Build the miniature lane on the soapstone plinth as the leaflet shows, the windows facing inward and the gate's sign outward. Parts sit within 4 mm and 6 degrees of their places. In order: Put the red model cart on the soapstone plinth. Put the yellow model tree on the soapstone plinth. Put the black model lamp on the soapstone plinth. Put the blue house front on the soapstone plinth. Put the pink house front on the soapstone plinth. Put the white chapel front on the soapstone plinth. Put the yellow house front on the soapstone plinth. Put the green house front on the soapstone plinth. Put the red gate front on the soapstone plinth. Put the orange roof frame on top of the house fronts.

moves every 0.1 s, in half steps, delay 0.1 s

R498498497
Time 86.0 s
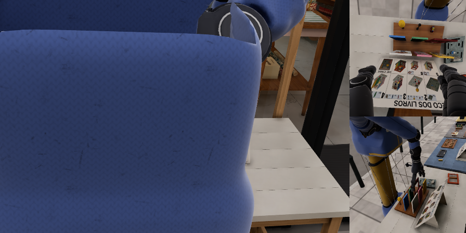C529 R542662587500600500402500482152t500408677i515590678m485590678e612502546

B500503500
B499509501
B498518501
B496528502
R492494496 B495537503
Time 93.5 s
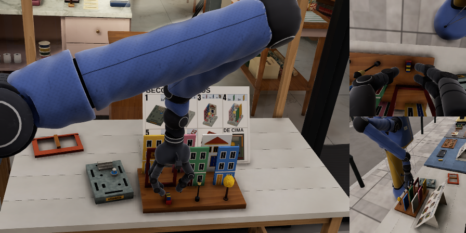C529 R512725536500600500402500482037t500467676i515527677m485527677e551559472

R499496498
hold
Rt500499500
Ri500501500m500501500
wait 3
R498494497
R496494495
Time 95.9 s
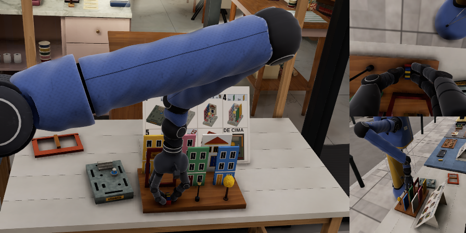C529 R511733536500600500402500482015t500480677i515518679m485518679e554568472

Rt500512495i500491496m500491496
hold
Ri500491497
Rt500511496
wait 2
R498486497
R498474497
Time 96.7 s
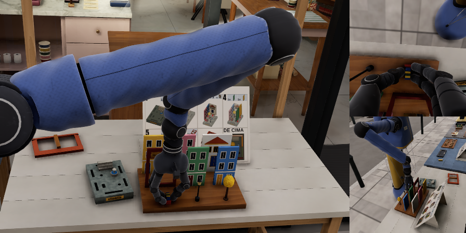C529 R511733536500600500402500482013t500482676i515517678m485517678e554568472

R499468498
R499472498
R499484498
hold
hold
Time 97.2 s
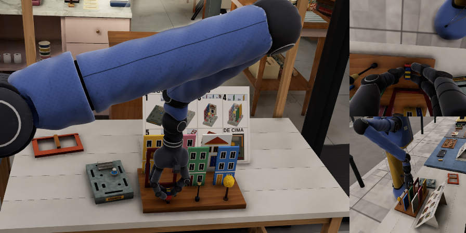C529 R511728536501600500402501482013t500482676i515517678m485517678e553563472

R498482497
R492468496e493470497
R473464490501498502500e490474503
R449474480500496500500
R424482476500494500500
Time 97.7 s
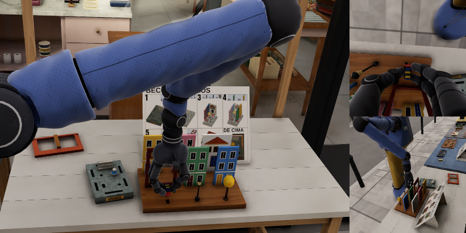C529 R509723535500600500402500482013t500482676i515517678m485517678e551558472

R408490475498492501500
R415494485498492501500e504538522
R425496492500492500500e507548520
R434494498500494500500e509554516
R438494500498494501500e502542523
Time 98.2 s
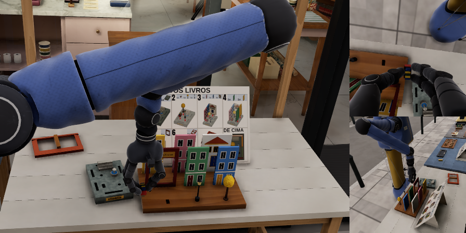C529 R489721531500600500403500475013t500482676i515517678m485517678e551564476

R443494507498494501500e487510539
R448494513500494500500e466478559
R450494519501496502500e460470561
R450494519501496502500e464480553
R447494526500494503500
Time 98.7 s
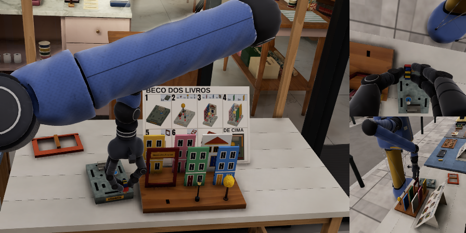C529 R474720533500600500404500471013t500482676i515517678m485517678e545564490

R441494541500492503500
R437498553501492502500
R442506549501494502500
R459512535501496502500
R478520521
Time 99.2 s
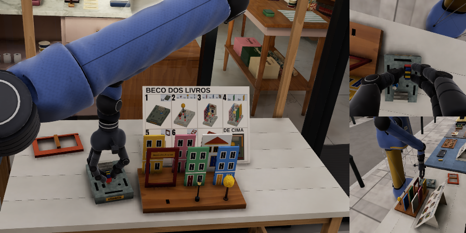C529 R459721544500600499406499465013t500482676i515517678m485517678e529558509

R490520507
R497516500
R499508498500500500500
hold
hold
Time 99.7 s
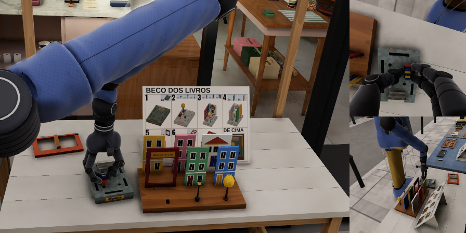C529 R456726547499600499407499464013t500482676i515517678m485517678e524560515

hold
hold
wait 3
R499498498
R502502499
R503506500
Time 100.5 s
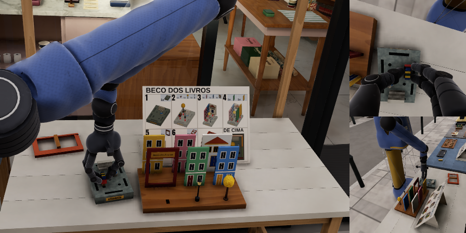C529 R456726547499600499407499464013t500482676i515517678m485517678e524560516

R500508500
R499508498
R499506498
R499506498
R498506497
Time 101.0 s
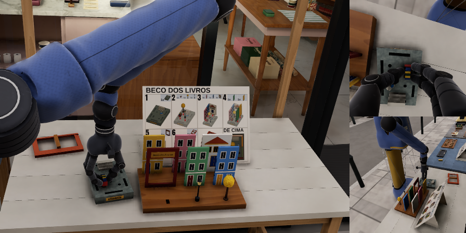C529 R457728548499600499407499464013t500482676i515517678m485517678e524562517

R499508498
R499508498
R499508498
hold
hold
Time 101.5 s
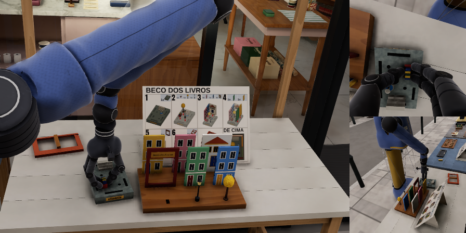C529 R457731548499600499407499464013t500482676i515517678m485517678e523563518

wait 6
Rt500507498i500495499m500495499
R498498497t500501500i500499500m500499500
Rt500499500i500501500m500501500
Rt500498500i500502500m500502500
Rt500497500i500504500m500504500
hold
Rt500498500
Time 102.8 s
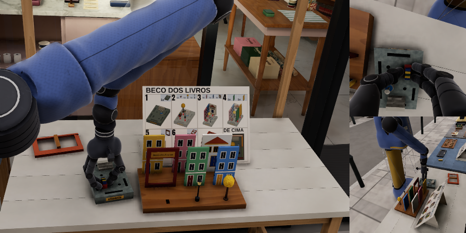C529 R457731548499600499407499464018t500479677i515520678m485519678e523563518

Rt500498500i500502500
Rm500501500
Rm500501500
Rt500499500
Rm500501500
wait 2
R499480498t500494500i500507500m500506500
R499462498t500485500i500515500m500515500
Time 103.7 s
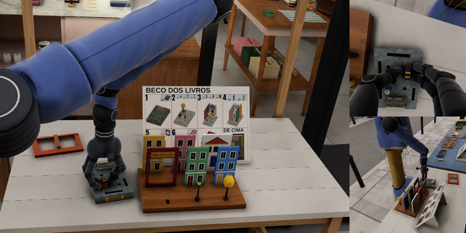C529 R457731548499600499407499464025t500475677i515523678m485523678e523563518

R498442497i500515500m500515500
R498424497t500490500
R498400497
R498388497e526454444
R499380498e533464437
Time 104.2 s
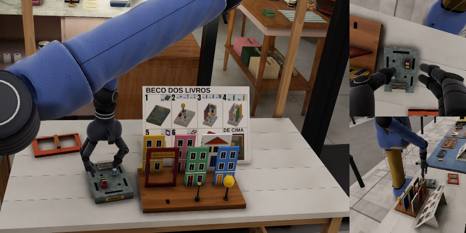C529 R456712548499600500407499464055t500460677i515538678m485538678e527554509

R502380499e530468439
R518394497e531474438
R539412496499502498500e538484430
R557432493499504498500
R573460494499504498500
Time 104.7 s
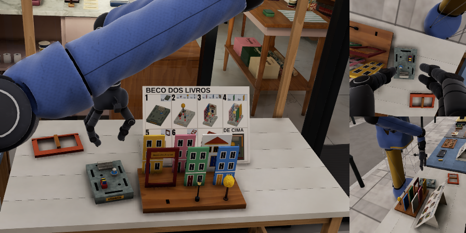C529 R462685548498600500406499465056t500460677i515539678m485539678e537546491

R585492495499504498500
R593510495498506497500
R591514493498506497500e533526447
R587516494e507474458
R591516493500504497500e493448463
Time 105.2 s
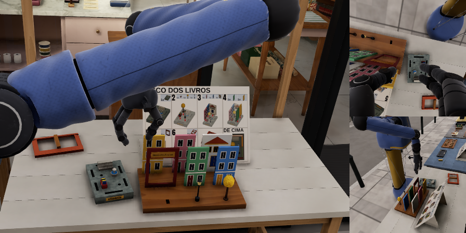C529 R485685547498600499405498469056t500460677i515539678m485539678e550555472

R609518493500506497500e502464454
R620520492500508497500e512490452
R627524492502508499500e513498456
R630526492502508499500e509494464
R626524493500506497500
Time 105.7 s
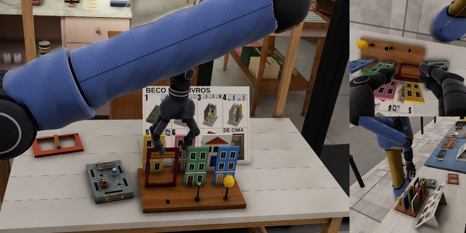C529 R516691546498600499403498474056t500460677i515539678m485539678e551547461

R623522492502506496500
R621520494502508496500
R617522492
R604524494500506497500
R587526494
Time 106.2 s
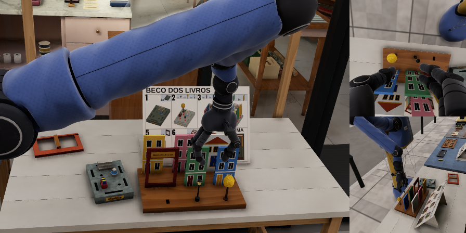C529 R548698545499600500402499480056t500460677i515539678m485539678e552546455

R564528496500504497500
R542530497
R518526497
R502520496
R498508497
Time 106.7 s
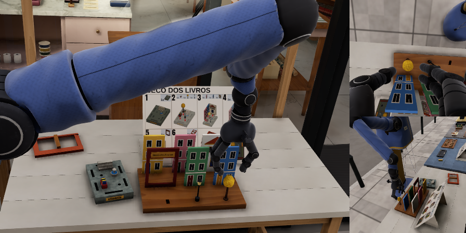C529 R561706544500600499402500482056t500460677i515539678m485539678e554552456

R498498497502500499500
hold
hold
hold
R500512500502502499500t500505500i500495500m500495500
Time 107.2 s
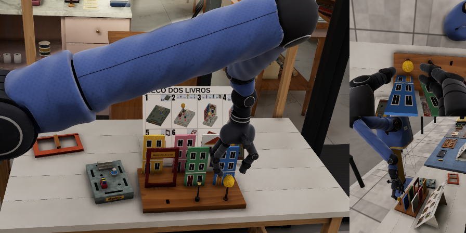C529 R561707544500600500402500482056t500460677i515539678m485539678e554552456

R502526499
R502538499t500505500i500495500m500495500
R500538497t500506500i500495500m500495500
R499532498t500506500i500495500m500495500
R496522498t500506500i500495500m500495500
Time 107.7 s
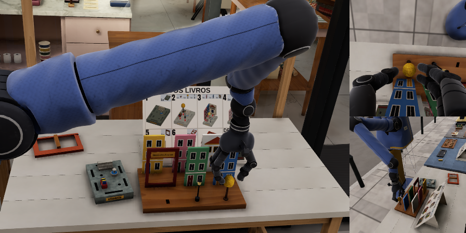C529 R562715544501600500401501483043t500467677i515532678m485532678e556558458

R496508498t500506500i500495500m500495500
R499498498t500506500i500495500m500495500
Rt500506500i500495500m500495500
Rt500506500i500495500m500495500
Rt500502500i500499500m500499500
Rt500505498i500496499m500496499
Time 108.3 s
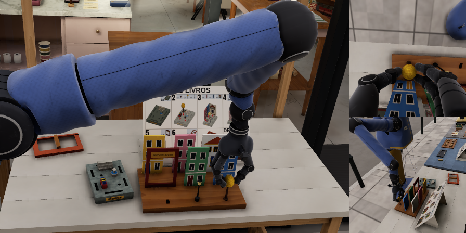C529 R562718545501600501401501483029t500475677i515526679m485526678e556561458

Rt500510496i500492497m500493497
Rt500512495i500490497m500491497
Ri500490497m500491497
R498496497t500512496i500489497m500490497
hold
hold
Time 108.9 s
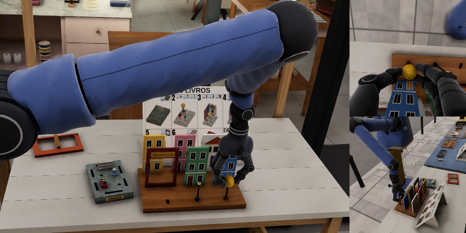C529 R562718545501600501401501483026t500477676i515526678m485525678e556561458

R499484498
R498474497
R498468497
R498474497
R498484497
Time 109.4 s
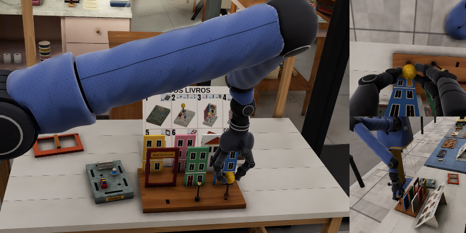C529 R562713545501600501401501483026t500477676i515525678m485525678e556557457

R499492498
hold
hold
hold
hold
R498480497
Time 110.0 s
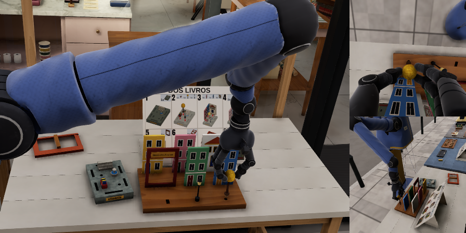C529 R562712545501600501401501483026t500477676i515525678m485525678e555556457

R498460497e493478500
R498436497
R498416497
R499392498
R496376498
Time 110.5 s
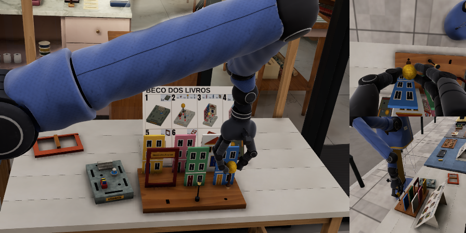C529 R562701544501600501401501483026t500477676i515525678m485525678e553547455

R487368499
R468372503
R431400510498496501500e472450496
R396432516e478470511
R372466521498494501500e489492525
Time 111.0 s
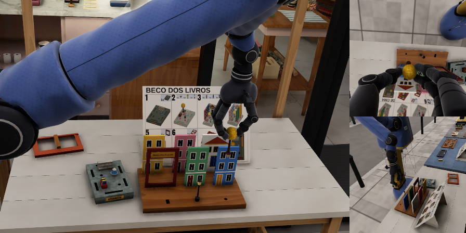C529 R555670546501600502402502482026t500477676i515525678m485525678e545528447

R368488522498494501500e497506537
R365498521497494502500e498514546
R366498520e496514552
R365498521500496503500e492514557
R365498521500494503500e487510564
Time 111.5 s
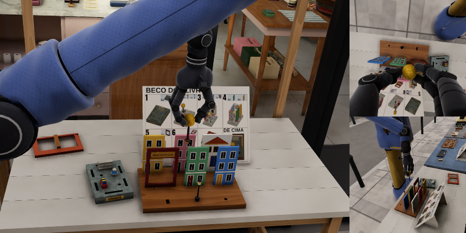C529 R520666552501600500403501478026t500477676i515525678m485525678e541527456

R362498521500494503500e479508570
R360496522500494503500e471500576
R365496521500494503500e461494580
R365498521500494503500e451488582
R365506521500496503500
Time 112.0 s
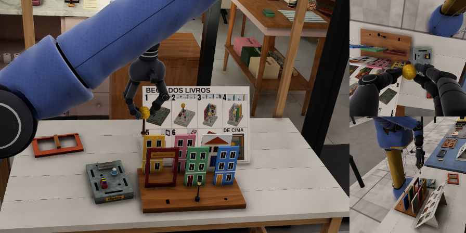C529 R484666558501600499404501473026t500477676i515525678m485525678e532525476

R369518521500496503500
R394548517501496504500
R423578514502496503500
R460590507
R484590502
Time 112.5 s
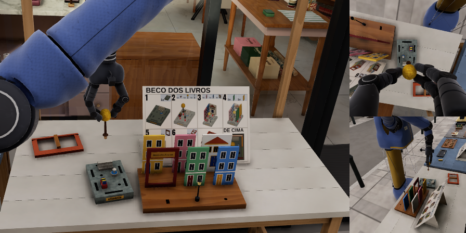C529 R455676563501600498405501469026t500477676i515525678m485525678e516524500

R499584498
R500582497
R499578498501500502500
R499574498
R499560498
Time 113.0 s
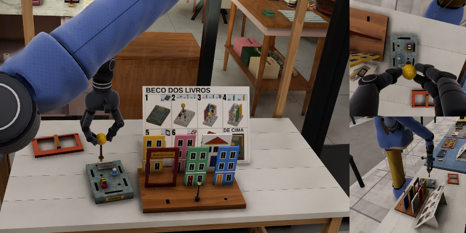C529 R453700563500600498405500469026t500477676i515525678m485525678e513537514

R500544497
R499528496
R500514497
hold
hold
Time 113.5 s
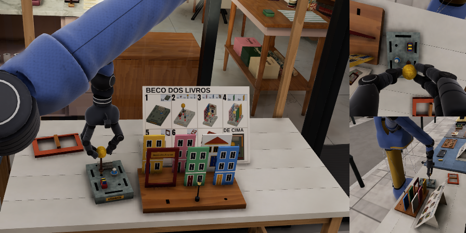C529 R453711563500600499405499469026t500477676i515525678m485525678e512544519

hold
R498498497
hold
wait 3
R498500497
R498504497
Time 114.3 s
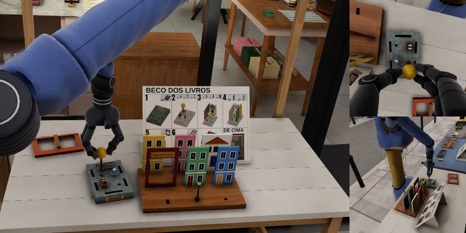C529 R453711563500600499405499469026t500477676i515525678m485525678e512544519

R499504498
R499504498
R499504498
R498506497
R498508497
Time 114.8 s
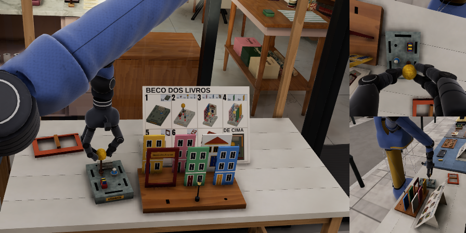C529 R453713563500600499405499469026t500477676i515525678m485525678e512545520

R499510498
R499508498
R499506498
hold
R498496497
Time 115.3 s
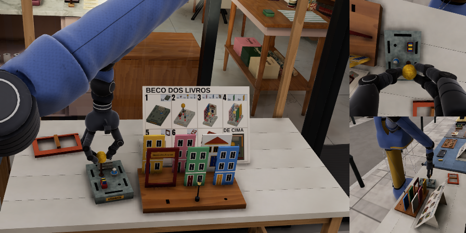C529 R453716563500600499405499469026t500477676i515525678m485525678e511547522

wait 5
Rt500510497i500490497m500492498
Rt500504499i500496499m500497499
Rt500499500i500501500m500501500
Rt500498500i500502500m500502500
Rt500497500i500503500m500503500
R500498497t500496500i500504500m500504500
Rt500492500i500506500m500506500
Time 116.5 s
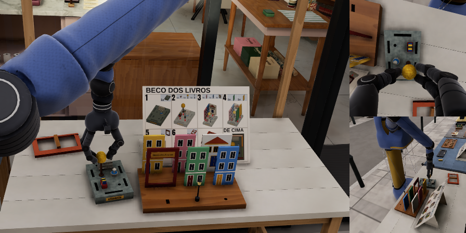C529 R453716563500600499405499469032t500474677i515528678m485527678e511547522

Rt500494500i500503500m500503500
hold
hold
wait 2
R499482498t500502500i500498500
R499462498t500505499i500496499m500497500
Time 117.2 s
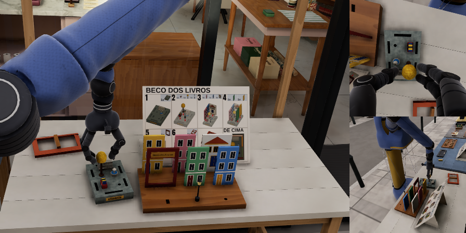C529 R453716563500600499405499469042t500467677i515532679m485531678e511547521

R498440497t500503500i500497500
R499422496t500504499i500496499m500497499
R510404493t500499500i500499500m500499500
R527394490t500499500
R557412483498504501500i500501500
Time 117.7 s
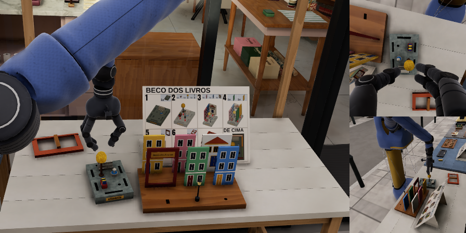C529 R454700563499600499405499469034t500471676i515528678m485528678e515537512

R584438476
R605466471496506501500
R617486470496506501500
R618496469497506500500e552510422
R620498468497506500500e536496430
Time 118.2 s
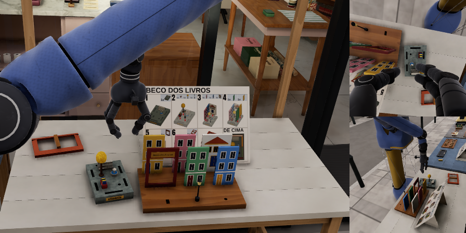C529 R477686557497600498404497472036t500470676i515529678m485529678e533536487

R621496466497506500500e531496431
R626498466497506500500e532502432
R630498465497506500500e524500438
R629498466497508500500e517494448
R621510466e513502461
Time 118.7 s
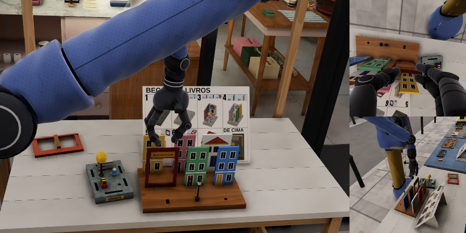C529 R509686549495600496403494478036t500470676i515529678m485529678e543535467

R615530468499506498500e515514477
R592556473
R560572484499504498500
R529578492
R508568494
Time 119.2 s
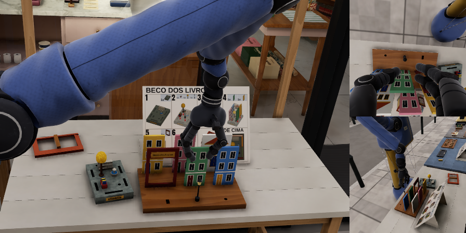C529 R535696543494600495402493482036t500470676i515529678m485529678e547539461

R499550496
R496532495
R498518497
hold
hold
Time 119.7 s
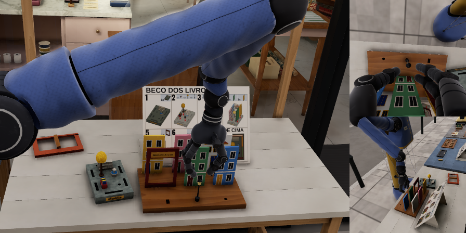C529 R537710543495600495402494483036t500470676i515529678m485529678e550549464

hold
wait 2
R496508498t500504500i500495500m500495500
R496520498497500500500
R496530498t500505500
R498532497t500504500i500495500m500495500
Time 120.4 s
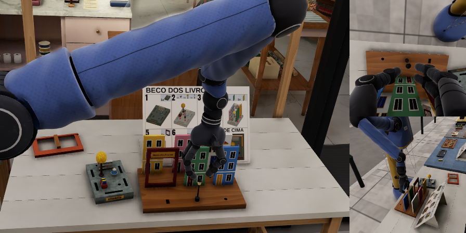C529 R537712543495600494402494483030t500473676i515526678m485525678e551551466

R496526495t500504500i500495500m500495500
R495516496t500504500m500495500
R496506498t500504500i500495500m500495500
Rt500504500i500495500m500495500
Rt500504500m500495500
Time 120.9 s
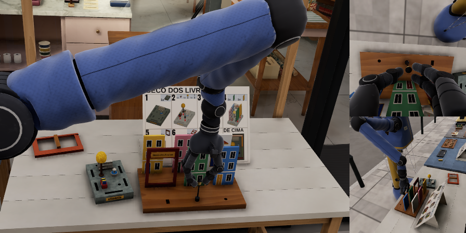C529 R536719542495600494402494483018t500479676i515519678m485519678e553557467

Rt500504500i500495500m500495500
Rt500504500i500495500m500495500
Rt500504500i500495500m500495500
Rt500504500i500495500m500495500
Rt500499500i500500499m500495500
